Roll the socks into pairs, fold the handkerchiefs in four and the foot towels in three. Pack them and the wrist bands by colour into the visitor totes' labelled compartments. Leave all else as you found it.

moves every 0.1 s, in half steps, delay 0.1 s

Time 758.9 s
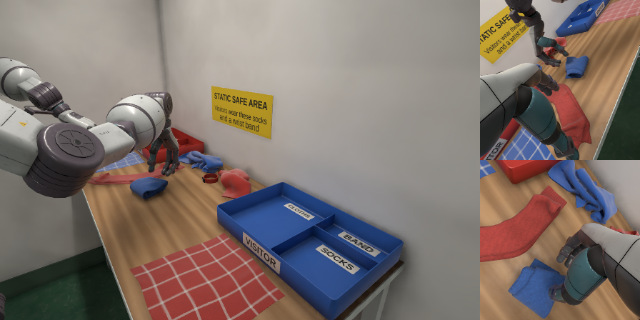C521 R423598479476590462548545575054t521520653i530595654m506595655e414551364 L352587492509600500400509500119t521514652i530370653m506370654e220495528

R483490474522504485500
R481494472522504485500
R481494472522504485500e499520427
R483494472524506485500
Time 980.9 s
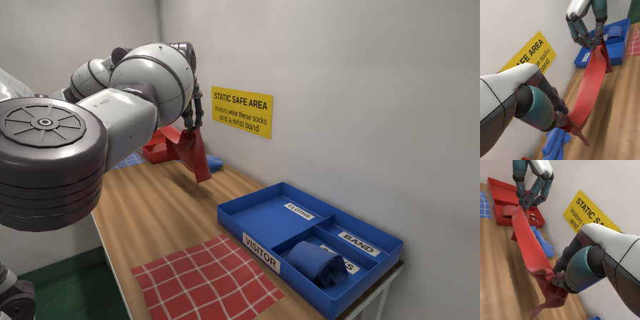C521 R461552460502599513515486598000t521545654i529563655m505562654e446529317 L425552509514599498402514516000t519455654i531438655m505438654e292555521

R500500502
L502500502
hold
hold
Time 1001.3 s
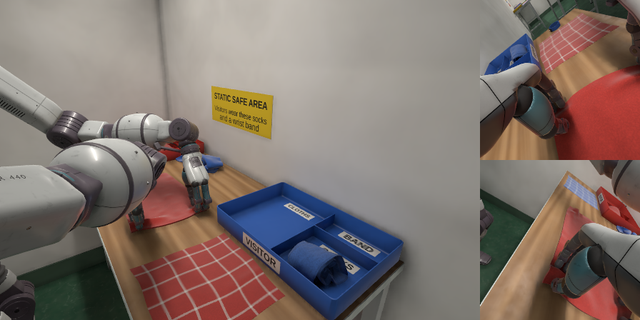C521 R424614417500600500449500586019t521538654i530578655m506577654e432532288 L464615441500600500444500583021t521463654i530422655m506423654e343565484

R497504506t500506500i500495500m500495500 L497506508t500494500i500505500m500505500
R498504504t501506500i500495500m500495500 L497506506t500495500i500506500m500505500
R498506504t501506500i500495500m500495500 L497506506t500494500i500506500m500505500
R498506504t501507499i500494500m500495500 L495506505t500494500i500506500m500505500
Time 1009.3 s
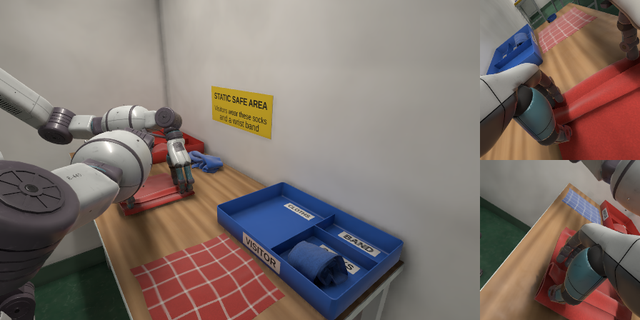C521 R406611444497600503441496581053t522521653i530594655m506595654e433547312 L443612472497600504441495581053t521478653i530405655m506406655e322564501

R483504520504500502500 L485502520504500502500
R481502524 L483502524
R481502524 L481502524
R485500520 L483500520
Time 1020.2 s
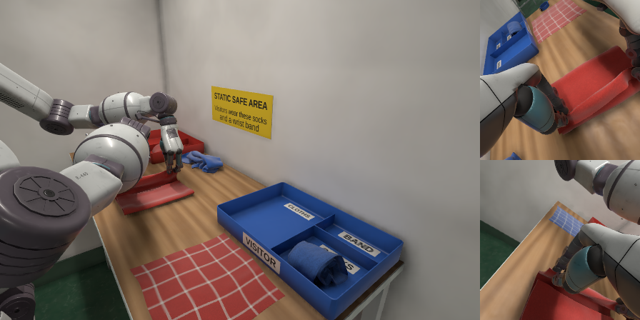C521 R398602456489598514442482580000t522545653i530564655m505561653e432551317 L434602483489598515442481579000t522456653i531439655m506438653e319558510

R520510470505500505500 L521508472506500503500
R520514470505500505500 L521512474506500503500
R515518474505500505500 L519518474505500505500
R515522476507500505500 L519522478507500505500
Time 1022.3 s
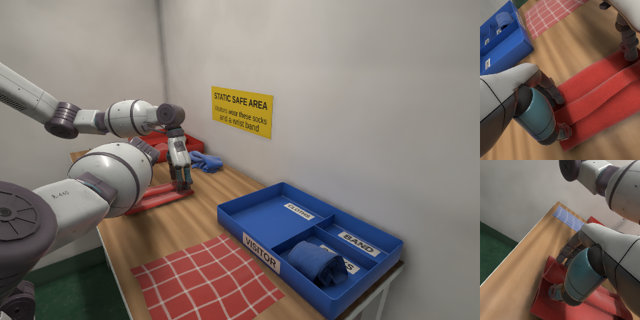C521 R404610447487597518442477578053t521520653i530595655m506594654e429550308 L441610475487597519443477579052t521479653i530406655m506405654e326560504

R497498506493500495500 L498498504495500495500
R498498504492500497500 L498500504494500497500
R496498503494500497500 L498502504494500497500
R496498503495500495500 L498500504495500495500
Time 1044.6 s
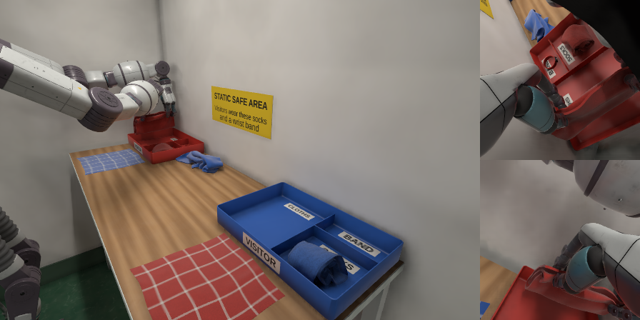C521 R361577615478593530445463575003t520542654i532565655m506566656e381542469 L393577638487592536442463572003t521458654i530433655m504435654e294528584

L502502500
hold
hold
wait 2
R498508500 L498508500
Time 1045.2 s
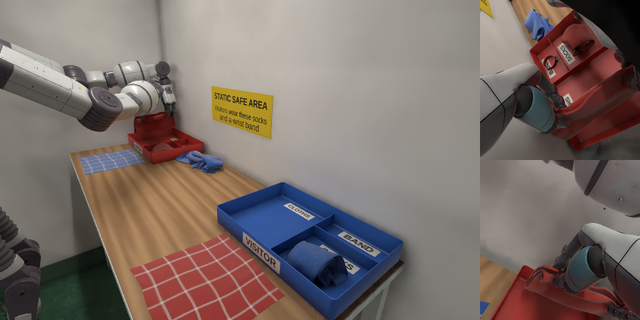C521 R361577615478593530445463575003t520542654i532565655m506566656e381542469 L393578638487592536442463572003t521458654i530433655m504435654e295528583

R496516502e500498502 L498516502498500500500
R494526501498498498500e506492503 L496524503
R494528503e510486503 L494526503496500500500
R492532501498500500500e503492504 L492534503
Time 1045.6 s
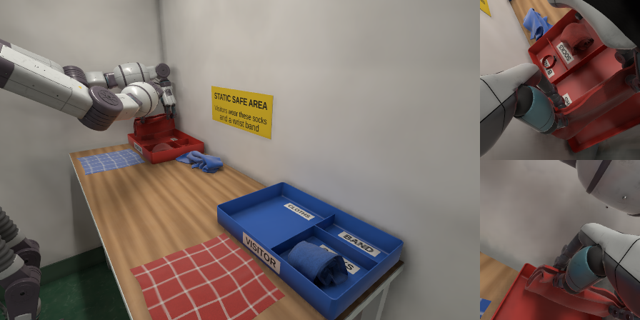C521 R360582615479593529444464575003t520542654i532565655m506566656e382541470 L392582638487593535442464573003t521458654i530433655m504435654e295529583

R492534501498500500500e502492504 L494534503496500500500
R494532501498500498500e503488506 L496532503
R496534502496500498500e507484507 L496534502496500500500
R498536500496500498500e507484509 L498536500496502500500
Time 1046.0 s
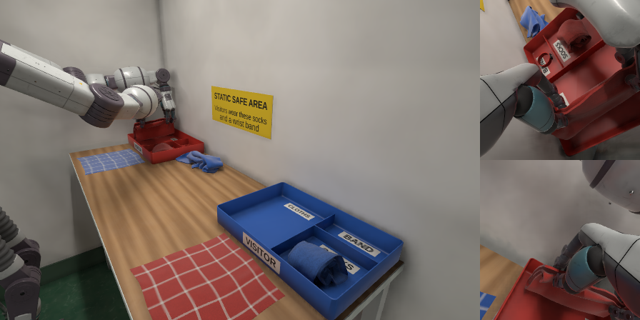C521 R359589616480594528444466576003t520542654i532565655m506566656e383538471 L391589639487594532442466574003t521458654i530433655m504435655e295530582

R498536498496500498500e507484507 L500534500496502498500
R502532496496500498500e507480507 L502530498
R505530495496500498500e507482507 L503532494496500498500
R505532491496500498500e506490503 L505532489495500495500
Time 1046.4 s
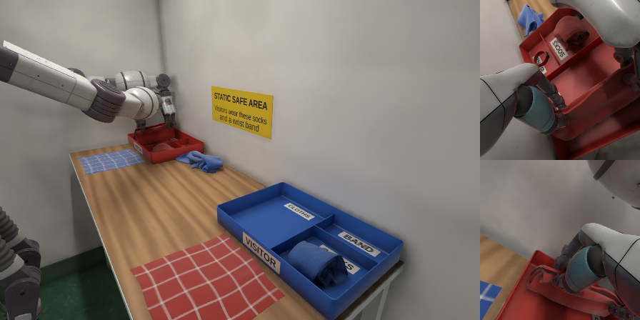C521 R359596615482595525444469577003t520542654i532565655m506566655e384535473 L391596638488595530442469576003t521458654i530433655m504435655e297532580

R510530487495500495500e504498498 L510530487495500495500
R512526485495500495500e505500495 L512528485497500496500
R512526483495500495500 L514526482495500495500
R514528482493500495500 L512526481495502495500
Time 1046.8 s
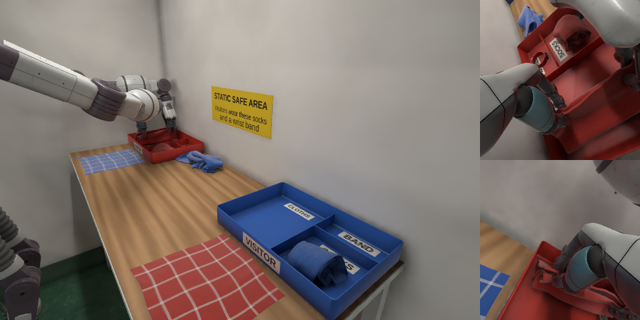C521 R361602612485596522443474578003t520542654i532564655m506566655e385535472 L394603635491596526441474577003t521457654i530433655m504435655e298534578

R514524482493500495500 L514524482493502495500
R515522480493500495500 L512526483493500495500
R513524479493500495500 L514524482493500493500
R512522481493500495500 L512522481493500493500
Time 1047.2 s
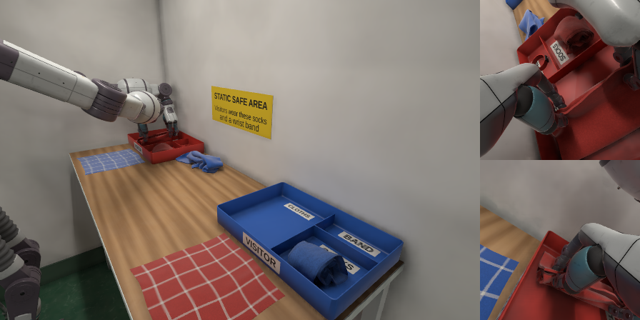C521 R365607608488598517442480579003t520542654i532564655m506566655e386535471 L397608631495598521441480578003t521457654i530433655m504435655e301535576

R510518485495500495500 L512518485495500495500
R507514491495500495500 L507514491496500498500
R505514493 L505510493496502498500
L502506496
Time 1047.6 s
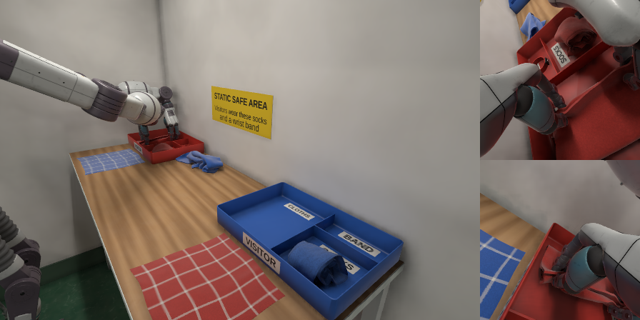C521 R366610605491599513442484580003t520542654i532564655m506566655e387535470 L398611628498598518441484579003t521457654i530432655m504435655e303535574

hold
hold
hold
R500502498498500500500t505534487i497483492m501491495 L502500498t503469488i498519492m502509495
R502502498496500498500t503515494i498500498m500504498 L502500498498500498500t502487495i499503497m502496498
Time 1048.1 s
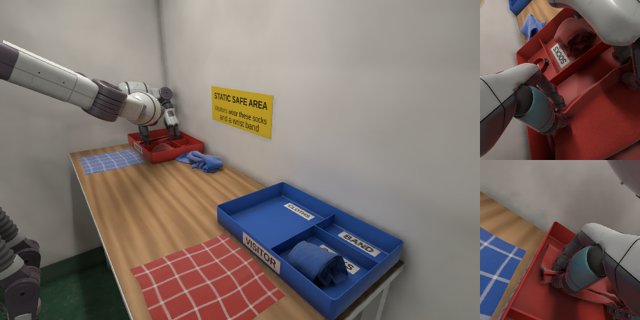C521 R367611605491599513442484580003t520542654i531564655m506566655e387535470 L399611628498598517441485579003t521457654i530432655m504435655e303535574

R504502497t502492499i499521502m500517500 L504500497496500498500t500509499i500485499m501483499
R502502496496500498500t502483499i500520500m500522500 L504500497496500498500t500517500i501485499m501478500
R502500496496500498500t502481500i500520499m500518500 L504500497496500498500t500519500i501481500m501482500
R502498498496500498500t500489500i500515498m500512500 L502500498496500498500t500512500i500489500m500490500
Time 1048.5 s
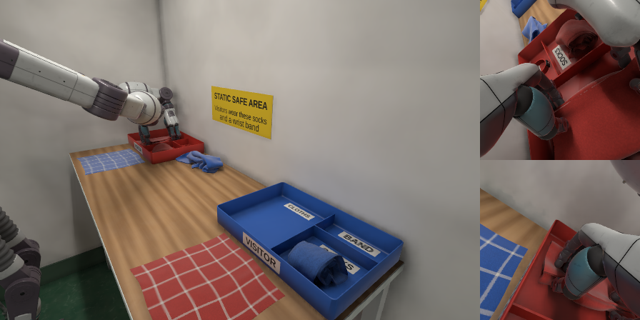C521 R367611604493599510442487580037t521529653i530585655m506587654e387533470 L400611627500599515441488580037t521471653i530415654m506413655e304535574

R502498496496500498500t500497500i500509499m500503500 L500498498496500498500t500503500i500495500m500498500
R502498496496500498500t500501500i500501500m500499500 L500500496496500498500
R502500496496500498500i500496501 L500502496496500498500
R502500496496500498500 L502500496496500498500
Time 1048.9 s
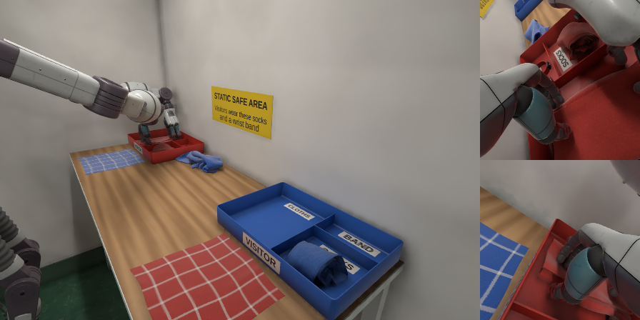C521 R368611603494600508441491580044t522526653i530592654m506590654e388532471 L400611626501599512441491580044t521474653i530410654m506411654e304535574

R504500497496500498500 L504498497496500498500
R504498498496500498500 L504500497496500498500
R502500496496500498500 L502502496496502498500
L500502496
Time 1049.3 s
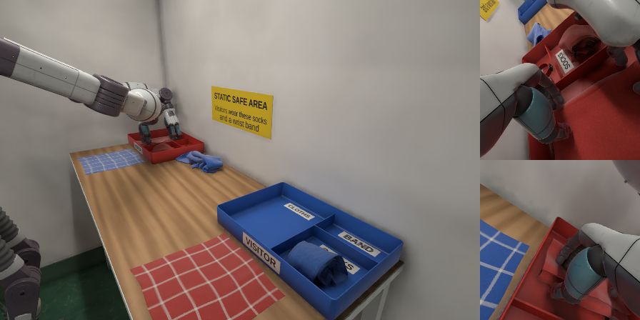C521 R369611602496600505441494581043t522527653i530590655m506590654e388531472 L401611625503599510441494581043t521474653i530410654m506411654e305534573

R502500496496500498500 L502500496498500498500
R502500496 L502498496496500498500
R502500498498500498500
hold
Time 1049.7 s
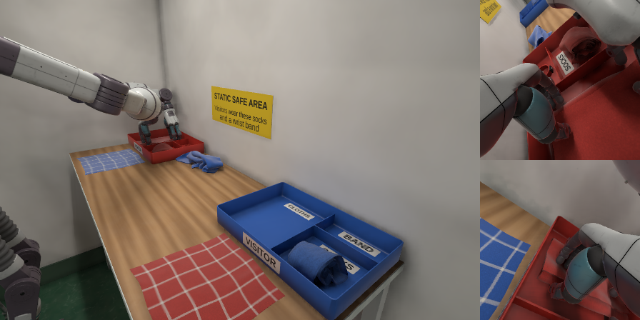C521 R369611601498600503441496581043t522527653i530590655m506590654e389530472 L401611625505600508441496581043t521474653i530410654m506411654e305534573

hold
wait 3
R500500498i500499499
R498500498 L500500498
hold
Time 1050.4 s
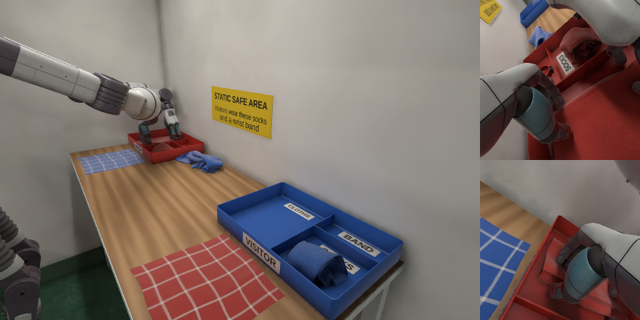C521 R369611601498600503441496581042t522527653i530589654m506590654e389530472 L401611625505600508441496581043t521474653i530410654m506411654e305534573

hold
hold
R500488500e508486501 L498490502
R500472500 L498478502
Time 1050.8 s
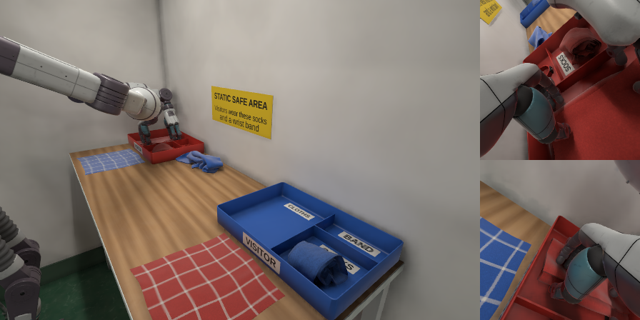C521 R369610601498600503441496581042t522527653i530589654m506589654e390529472 L401610624504600508441496581043t521474653i530410654m506411654e305535574

R502456500i500500501 L498464502500498498500
R499456494498500500500 L498460500
R501452488498502500500 L496456498500496500500
R506448483500506500500 L497450496500494500500
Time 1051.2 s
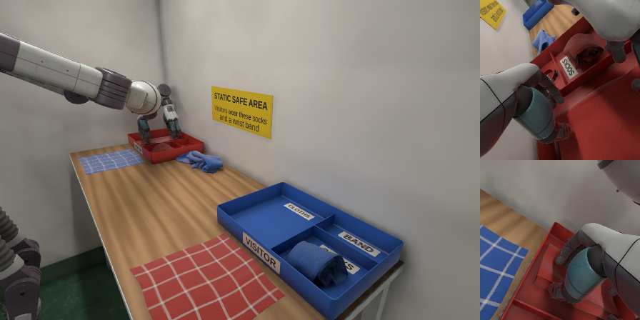C521 R369600600499600503442497581042t522527653i530589655m506589654e394524470 L401602624505600508440497580043t521474653i530410654m506411654e300537575

R507452473500510502500 L493452493500492500500
R510458465500510502500e543470461 L491456491500490500500
R509458463500512500500 L491452491500488500500
R510456465500512500500 L489454491500486502500
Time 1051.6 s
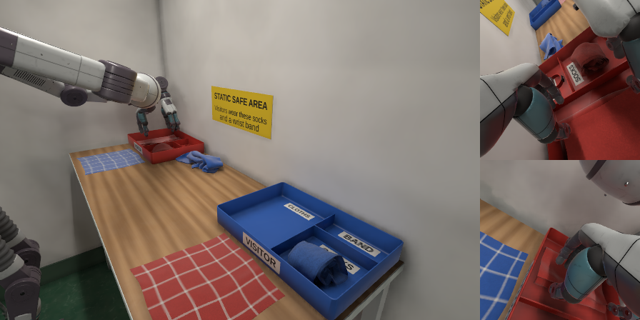C521 R371591594499600503448497585042t522527653i530589655m506589654e403517461 L399592623504599509434496575043t521474653i530410654m506411654e293540577

R508462467498510502500 L491458489500488502500
R510466471498510502500 L491466491500490502500
R507474477500508500500 L495472495500492500500
R504482482500506500500 L496478498500494500500
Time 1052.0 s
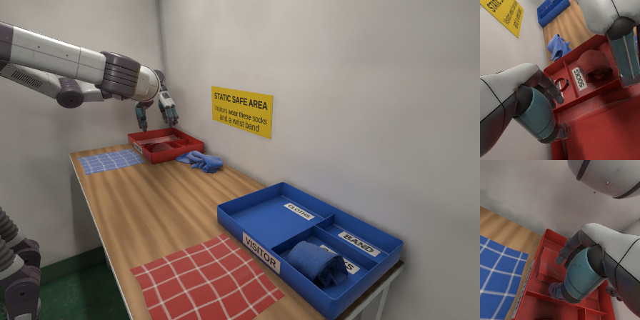C521 R372584587499600503455497589042t522527653i530589655m506589654e409513454 L397584621503599510429495570043t521474653i530410654m506411654e288542578

R501490490 L498490498500496500500
hold
hold
hold
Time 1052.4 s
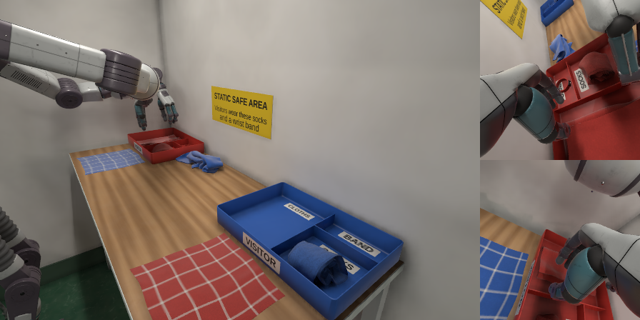C521 R373582586499600503456497590042t522527653i530589655m506589654e410512453 L397583621502599510427495568043t521474653i530410654m506411654e287542578

hold
hold
R502500500
R502500502 L500500500
hold
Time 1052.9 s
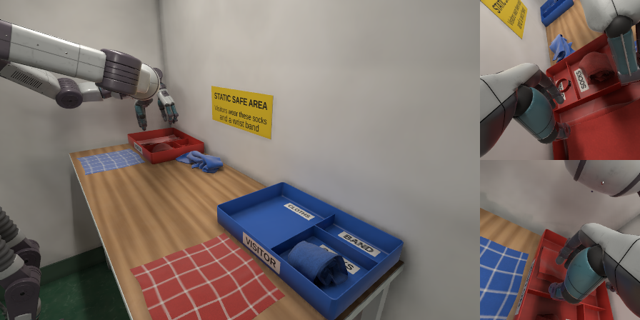C521 R373582586499600503456497590042t522527653i530589655m506589654e410512453 L397582621502599510427495569043t521474653i530410654m506411654e287542578

hold
hold
R509498479500504500500 L500498496500496500500
R517498456500508500500e525490457 L501498494498494500500
R528498433500510500500e534486436 L501498488498490500500
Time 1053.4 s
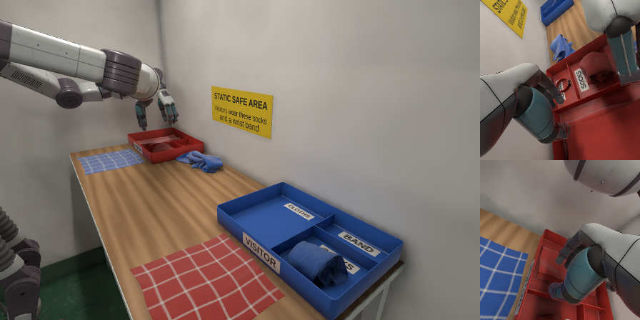C521 R374582584499600503458497590042t522527653i530589655m506589654e412511449 L397582621502599510426495567043t521474653i530410654m506411654e286543578

R532498421498512502500e535488424 L502498484498488500500
R535498412498514502500e535490414 L500498484498486500500e480512500
R535500410498516502500 L500500486498484500500
R535498410498516500500 L499500488496484500500
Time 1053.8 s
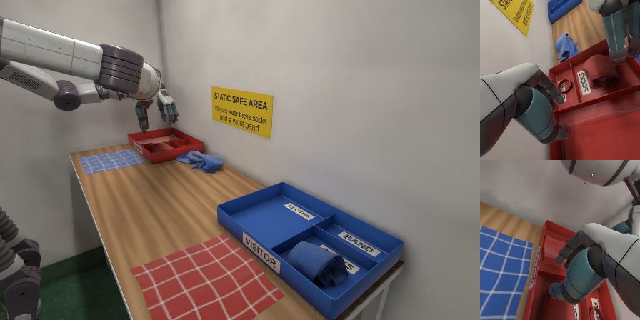C521 R381582567499600503466497594042t522527653i530589655m506589654e419509431 L397582618501600509420496560043t521474653i530410654m506411654e283546577

R537498408496516500500 L500500486496484500500
R537498408496516502500e519488408 L502498484498484500500
R537498408496516502500e515486407 L500498484498484500500
R535500408498516500500e511488407 L500498484496484500500
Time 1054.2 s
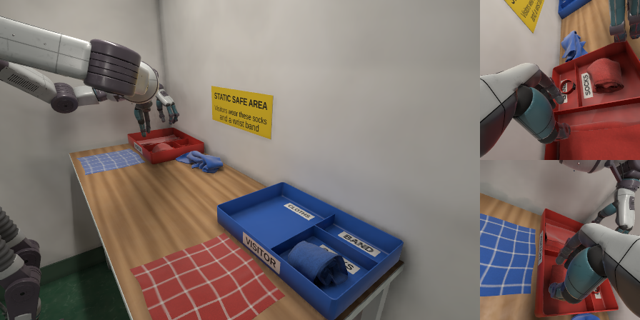C521 R388581548500600501478499598042t522527653i530589655m506589654e423507411 L397582615500600507414497551043t521474653i530410654m506411654e280549576

R531502407498514500500 L500500486496486500500
R527506407498512500500 L500500484498486500500
R528508405498512502500 L502498486498484500500
R524510404498512502500 L502498486498484500500
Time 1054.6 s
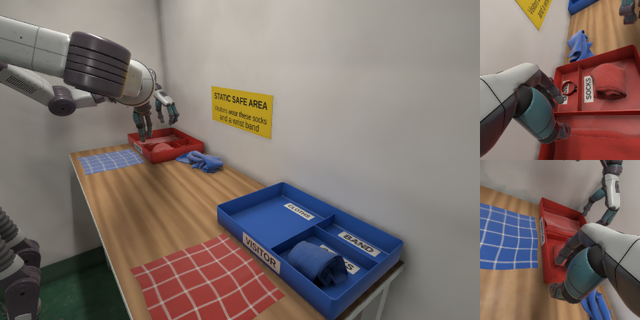C521 R395582528500600501488499599042t522527653i530589655m506589654e423506390 L397582611500600504409498541043t521474653i530410654m506411654e277552574

R522510404498512500500e489488404 L500500484498484500500
R520512404498510500500e485484406 L500500484498484500500
R522510404498510500500e479484405 L500498486498486500500
R522512404500510500500e475484404 L500498484496486500500
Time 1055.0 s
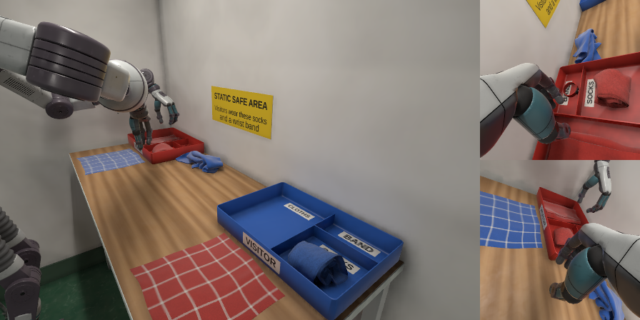C521 R399584508500600500496500600042t522527653i530589655m506589654e420504369 L397581608500600503405499530043t521474653i530410654m506411654e275555572

R520512404500510502500 L500502484496484500500
R519512412498510502500 L500502486498486500500
R519508426498508500500 L501498490500488500500
R513508443498506500500 L501498494498490500500
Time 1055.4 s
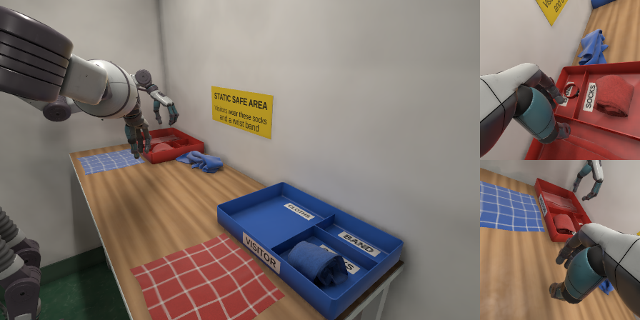C521 R403586489500600500504500600042t522527653i530589655m506589654e414500351 L397581605500600501402500520043t521474653i530410654m506411654e273558570

R509508457 L501502494498494500500
R505502478500502500500
R501500492500502500500
R500500500
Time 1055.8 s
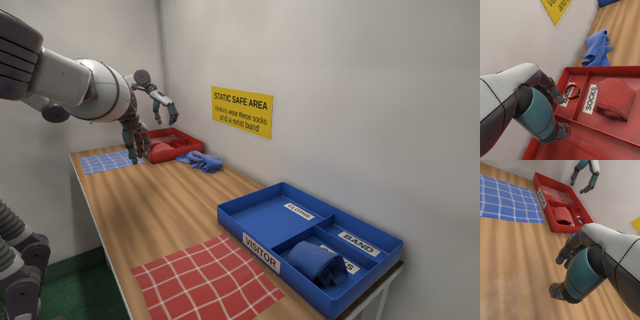C521 R405587481500600501506499600042t522527653i530589655m506589654e411499346 L397581604500600500401500516043t521474653i530410654m506411654e273559570

hold
B500499500
B500497500
B499493500
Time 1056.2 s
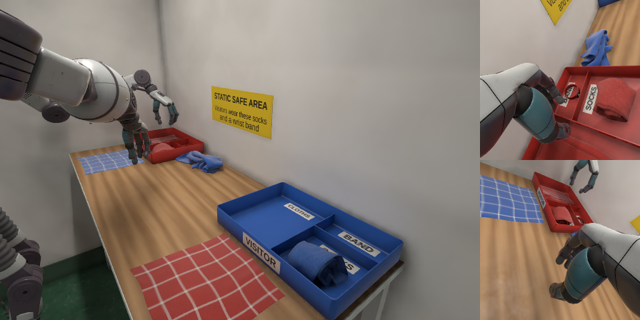C521 R405587481500600500507500600042t522527653i530589655m506589654e412499346 L397581604500600500401500516043t521474653i530410654m506411654e273559569

B499488500
B499482500
B498477500
B498473500
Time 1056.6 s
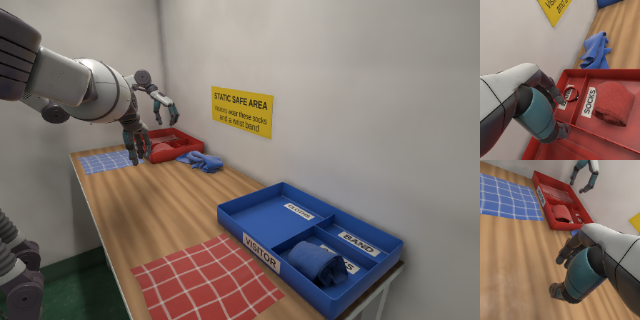C521 R408587476500600500507500600042t522527653i530589655m506589654e415499340 L400581599500600500401500516043t521474653i530410654m506411654e277559564

B497469500
B497466500
B497464500
B497463501
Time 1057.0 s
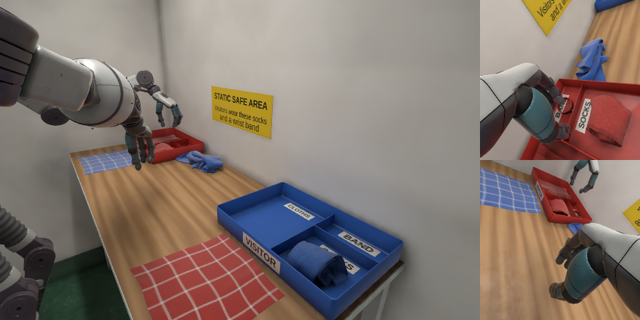C521 R415587465500600500507500600042t522527653i530589655m506589654e422499328 L407581588500600500401500516043t521474653i530410654m506411654e284559552

L500500500 B497462501
B497462500
B497463500
B497464500
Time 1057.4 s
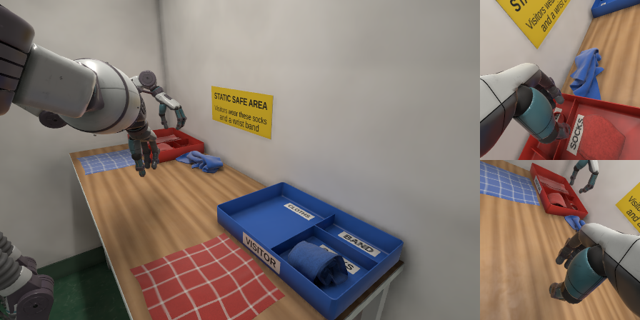C521 R423587451500600500506500600042t522527653i530589655m506589654e431499315 L415581574500600500401500516043t521474653i530410654m506411654e292559538

B498466500
B498470500
B498474500
B498477500
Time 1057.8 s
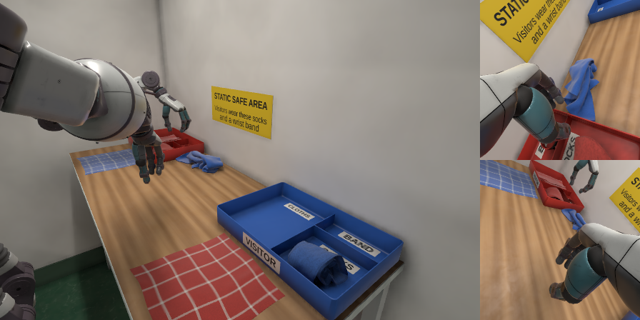C521 R430587439500600500506500600042t522527653i530589655m506589654e438499304 L422581562500600500401500516043t521474653i530410654m506411654e299559527

B498481500
B499487500
B499492500
hold
